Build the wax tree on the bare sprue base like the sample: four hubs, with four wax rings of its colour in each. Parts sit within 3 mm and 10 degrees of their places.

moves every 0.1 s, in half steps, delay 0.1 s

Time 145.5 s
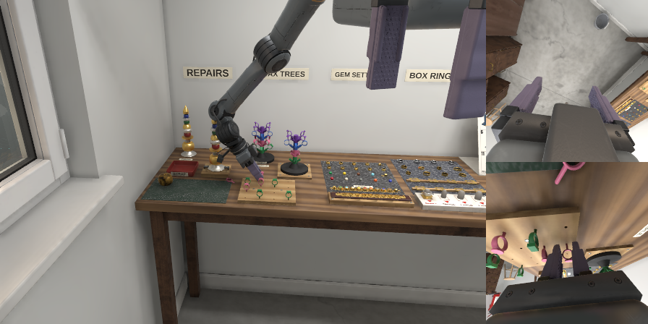C523 R520650569555584502497500600022e527535557 L541517328500600500475500597094e611425324

R500500500
hold
R500498500500500500504
hold
R500500500
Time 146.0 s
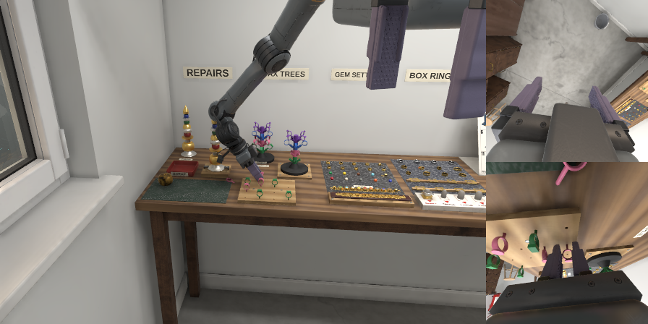C523 R520650569555584502497500600022e527535556 L540517328500600500475500597094e611425324

hold
R497498500
R489482501
R477462501500500503500
R475442507
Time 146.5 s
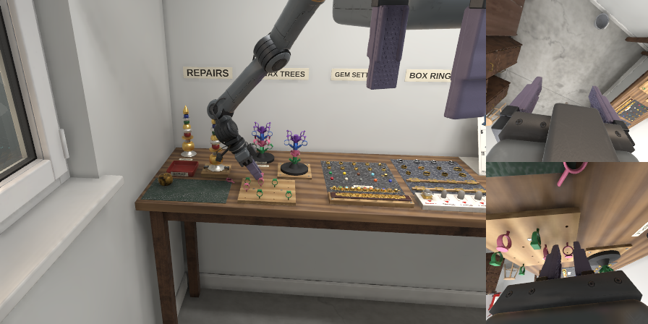C523 R518648569555584502497500600026e527535557 L541517328500600500475500597094e611425324

R479430511500500506500
R481422518500500508500e522442574
R493412526499500507500e511416586
R499404528497500506500e508402583
R503404532499502504500e504392573
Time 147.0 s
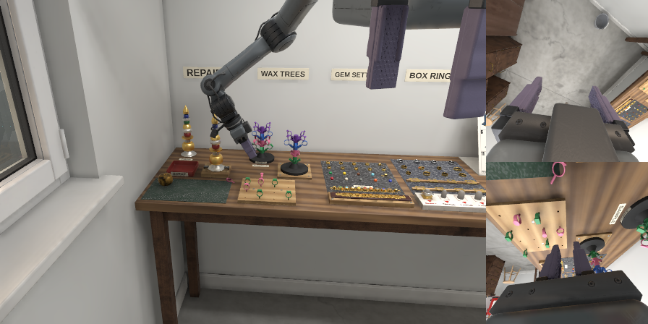C523 R513626574549587503496499600026e533522575 L540517328500600500475500597094e611425324

R502406537497502506500e500382565
R501406541497502506500e500378554
R500414548499500507500
R496428555499500510500
R494446557499500513500
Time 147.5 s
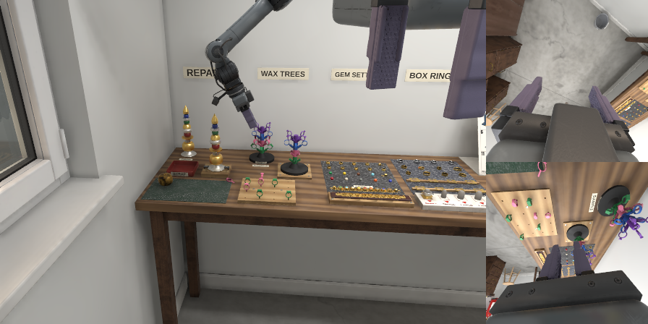C523 R513602586543590502497499600026e534490591 L540517328500600500475500597094e611425324

R488462554498500514500
R489470544498500511500
R493472529
R495478514
hold
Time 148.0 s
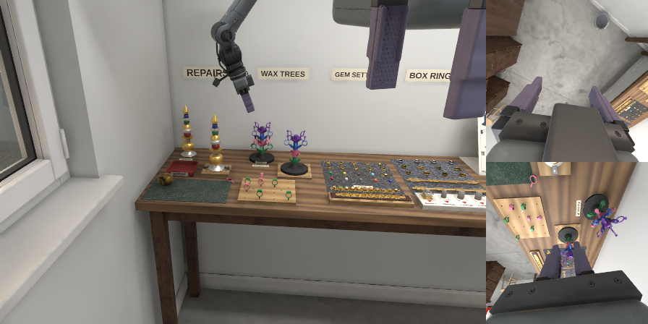C523 R511592597535594501497500600026e529465592 L540517329500600500475500597094e611425324

hold
hold
R500500500
hold
R501500499499502501500
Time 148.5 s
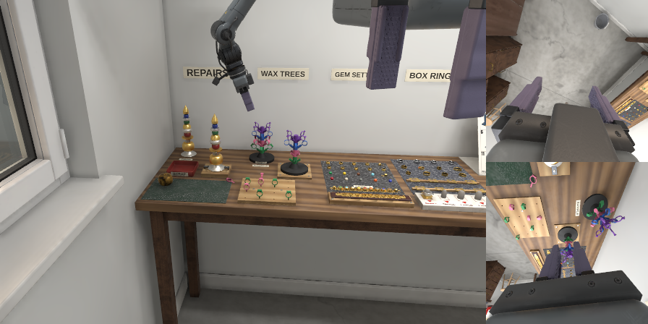C523 R511591597535594501497500600026e529464592 L540517328500600500475500597094e611425324

R500502497499506501500
R498502493500510500500
R499504489500512500500e512512505
R499506486497516500500
R498508482497520500500
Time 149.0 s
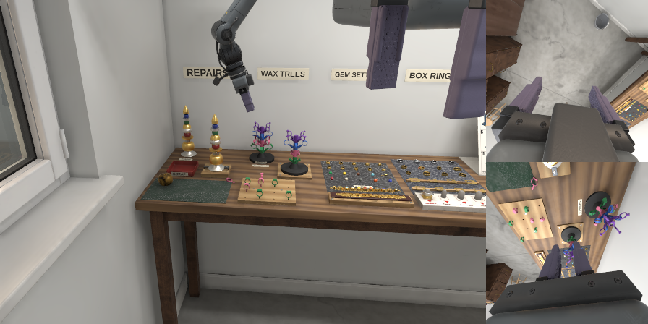C523 R511592595534594498505501600026e530465593 L540517328500600500475500597094e611425324

R497508476499522499500e510518504
R494510471497524497500e509526505
R490510467496524499500e507524504
R488510462496524496500
R485512457496526496500
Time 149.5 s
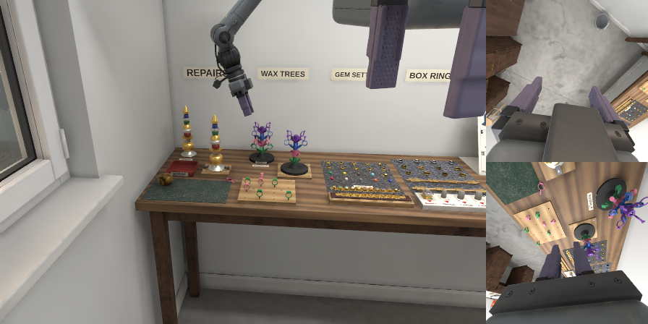C523 R509594588534593487527503596026e532470593 L540517328500600500475500597094e611425324

R481510456496526496500
R476508452494526495500
R473506449495524493500e490528493
R469504448495522493500e484526491
R462500444495522493500e478524488
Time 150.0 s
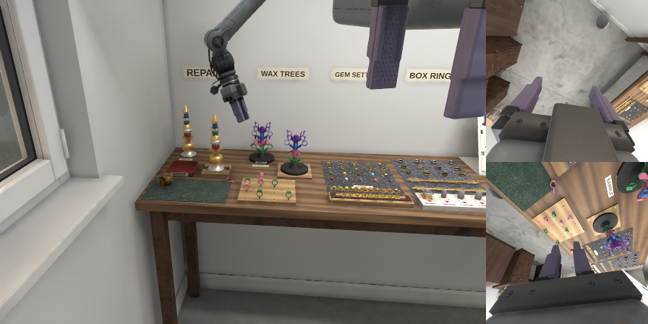C523 R504596575534591476548505587026e531478593 L541516328500600500475500597094e611425324

R462496447497520494500e480522490
R467492453498516493500e478516488
R465492458498514493500e472510486
R463488461500514494500
R467488465500512494500
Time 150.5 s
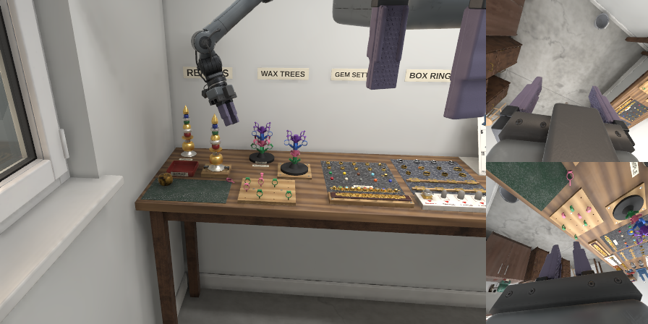C523 R493595562535588467563504578026e524483589 L540516328500600500475500597094e611425324

R473488470500510494500e478502488
R475488474501508496500
R476488481501506499500
R485492487500504497500
R490494491501504499500
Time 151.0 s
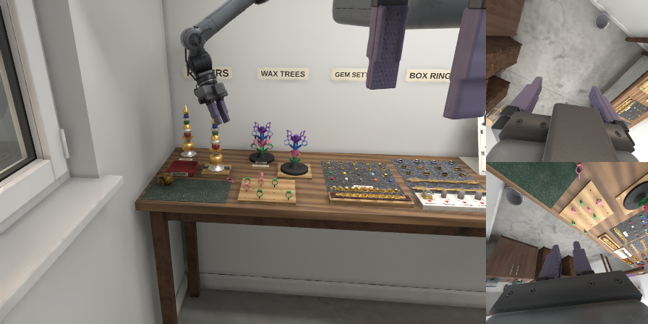C523 R486592555535587465569501572026e519484587 L541517328500600500475500597094e611425324

R493496493
hold
hold
hold
R502506504507500507488
R503516511515500516500
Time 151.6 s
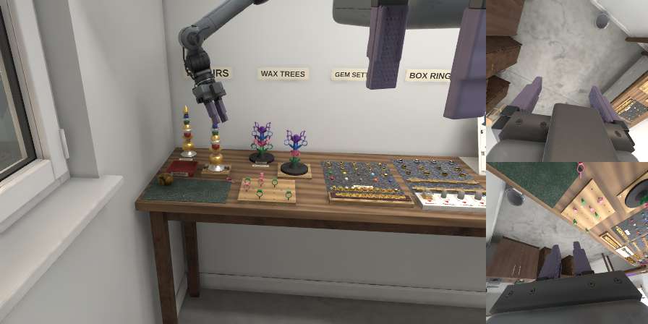C523 R485591554535587465570500571026e518485586 L540517328500600500475500597094e611425324

R508548524522500523500
R510580533528500528500
R512598535533500535500
R510602536537500539500
R509602535540500542500
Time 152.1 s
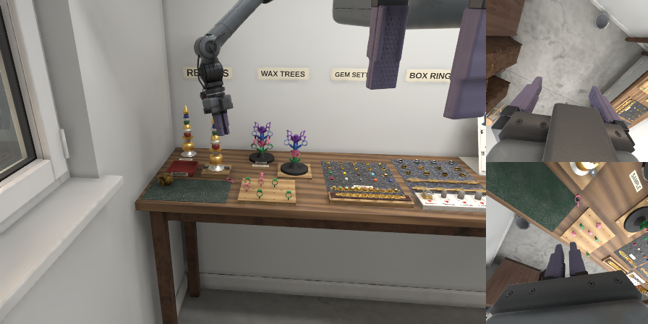C523 R487607560514598486570500571014e524484589 L540517328500600500475500597094e611425324

R510602533542500546500e494546486
R513602536542500546500
R512598538542500543500
R513592536537500536500
R510582528530500533500
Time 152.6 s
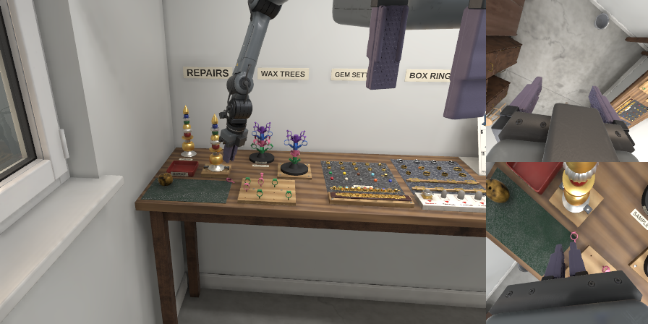C523 R490635570475594525570500571014e523499584 L540517329500600500475500597094e611425324

R506562517522500523500
R503542506513500512500
R499522501505500507500
R499508501
hold
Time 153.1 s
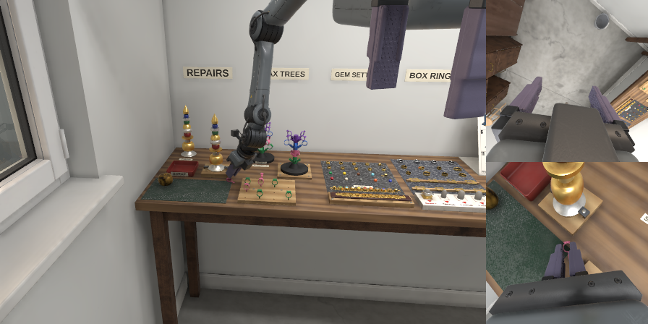C523 R491649574460582540571500571014e523517574 L540517328500600500475500597094e611425324

R500502500
hold
hold
hold
R500512500
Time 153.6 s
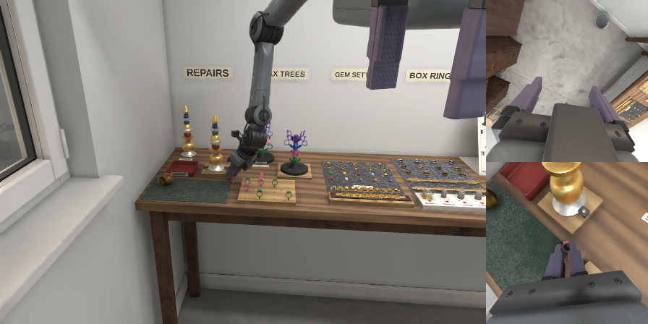C523 R491650574459582540570500571014e523517574 L540517328500600500475500597094e611425324

R501522499503500500500
R501524496
R501520499500500500486
R499510501
hold
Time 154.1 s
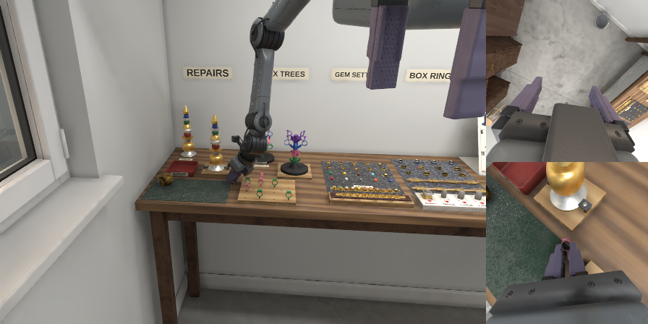C523 R492655574459582540570500571014e523521570 L540517328500600500475500597094e611425324

hold
R501502501
R501502501
R501502499
R499500480
R496496456
